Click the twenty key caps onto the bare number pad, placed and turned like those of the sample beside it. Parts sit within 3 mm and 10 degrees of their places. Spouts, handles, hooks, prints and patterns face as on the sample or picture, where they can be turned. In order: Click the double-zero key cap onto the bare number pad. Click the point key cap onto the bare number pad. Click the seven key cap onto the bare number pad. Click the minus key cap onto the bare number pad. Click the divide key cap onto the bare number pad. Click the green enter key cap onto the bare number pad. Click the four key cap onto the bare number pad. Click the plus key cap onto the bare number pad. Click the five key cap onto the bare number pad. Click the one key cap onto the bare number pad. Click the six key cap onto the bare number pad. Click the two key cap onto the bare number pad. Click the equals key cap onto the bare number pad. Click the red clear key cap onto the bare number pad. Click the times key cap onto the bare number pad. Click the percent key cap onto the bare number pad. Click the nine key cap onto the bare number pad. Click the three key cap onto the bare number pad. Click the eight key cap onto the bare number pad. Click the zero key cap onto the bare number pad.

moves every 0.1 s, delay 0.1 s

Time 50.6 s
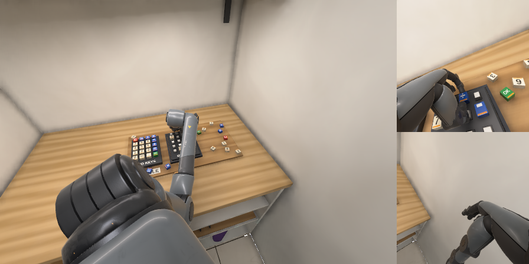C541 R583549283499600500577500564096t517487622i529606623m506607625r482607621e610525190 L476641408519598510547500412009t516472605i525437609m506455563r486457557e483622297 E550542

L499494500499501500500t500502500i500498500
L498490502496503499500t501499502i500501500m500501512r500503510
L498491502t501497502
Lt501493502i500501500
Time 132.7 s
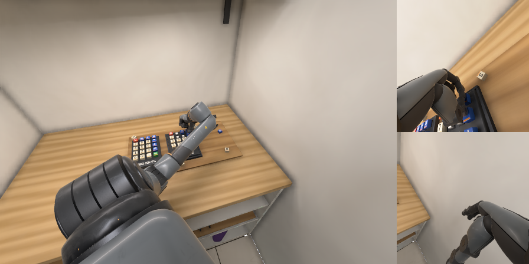C541 R583550283499600500577500564096t517487622i529606623m506607625r482607621e610526191 L484640411480598496545505411000t517460604i524450605m506456571r487459563e460615316 E550542

Lt501500502i500499502m500500497r500500497
Lt500502502i500497502m500500497
L499513500i500496503m500500497r500500497
L499515500t500503503r500499499
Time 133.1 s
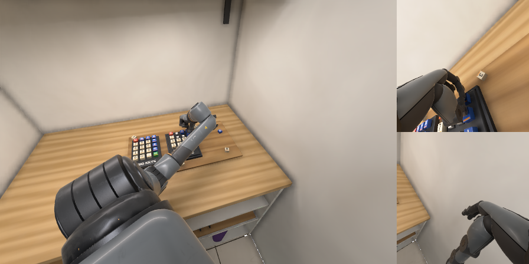C541 R583550283499600500577500564096t517487622i529606623m506607625r482607621e610526191 L484640412480598496545506411000t517460604i524449605m506456567r487459560e460615316 E550542

Li500496503m500500501r500499501
Lt500504504i500495504m500500503r500500502
Lr500500503
Lm500500503
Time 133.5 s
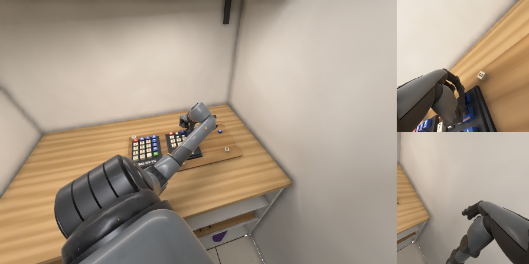C541 R583550283499600500577500564096t517487622i529606623m506607625r482607621e610526191 L484640412480598496545506411000t517460604i524449605m506456569r487459561e460615317 E550542

L498513500t500504503r500500502
L498509500
L499503500
L499498500t500506503i501493504m500500501r500501501
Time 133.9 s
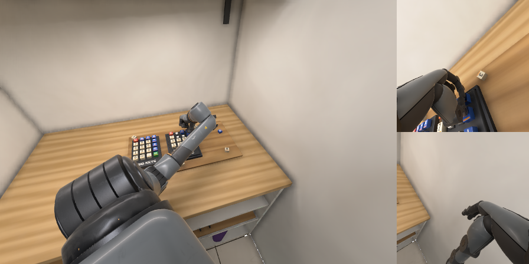C541 R583550283499600500577500564096t517487622i529606623m506607625r482607621e610526190 L484639411480598495545505411000t517462605i524448605m506456571r487459563e460615316 E550542

L501495501t500510503i501488504m500500503r500501503
L513494502500498499500t500512503i501486502m500500504r500501504
L527493503502496497500t500509501i501489501r500500503
L542495504503493496500e527493511
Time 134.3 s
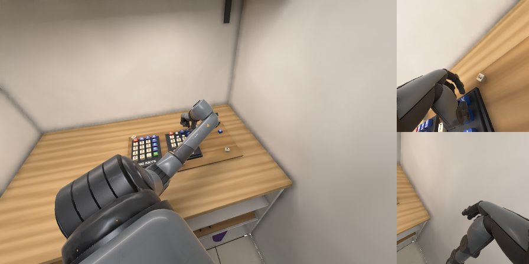C541 R583550283500600500577500564096t517487622i529606623m506607625r482607621e610525190 L490637411483598495548504412012t517473608i526434609m506456574r487460567e465614317 E550542

L552495506503492495500t500502499i500498500
L556497507503491494500
L558500506503491493500
L555503506503491493500
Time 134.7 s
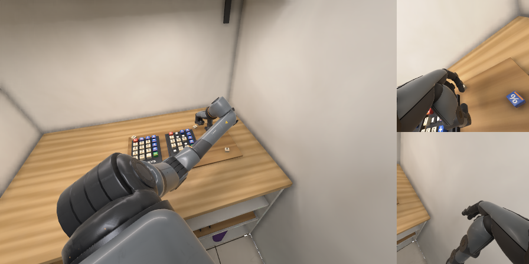C541 R583550283499600500577500564096t517487622i529606623m506607625r482607621e610525190 L513636414492600498559503419015t517475607i526432609m506456575r487460567e481609323 E550542

L552505505503492493500
L537507504503494495500
L521507502502497497500
L507505501
